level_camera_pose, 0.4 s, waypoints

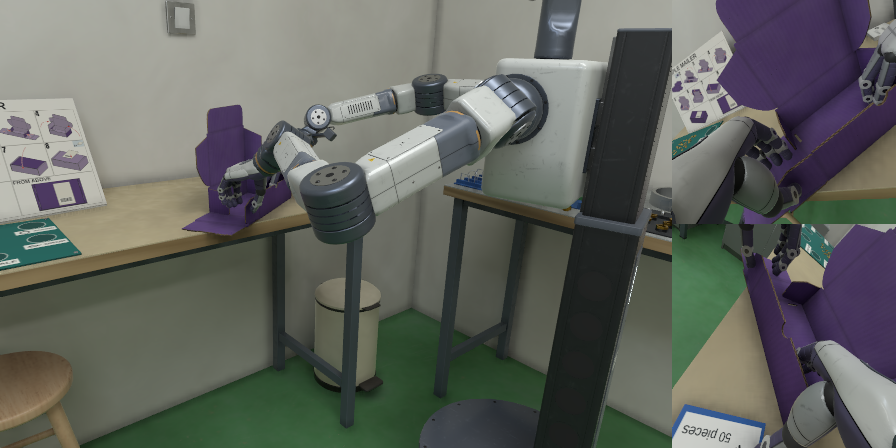R -123 347 1319, 3 100 3, -85 4 -52, 96, tips 16 -13 122, 21 105 124, 4 107 125, -12 107 122, -28 104 102. L -200 318 1118, -13 96 25, 85 24 -46, 30, tips 15 -24 124, 21 -69 125, 4 -70 125, -13 -70 121, -27 -72 109. Camera 1186, 1 31 95, 100 -3 0
R469587580503600503415504448096t500500500i500500500m500500500r500500500l500500500 L450580530487596525585524454030t500500500i500500500m500500500r500500500l500500500

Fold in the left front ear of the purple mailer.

R470590580503600502415504447089t502504501m501496501 L443580541490598515587516453030t500500499i500501500m500501500
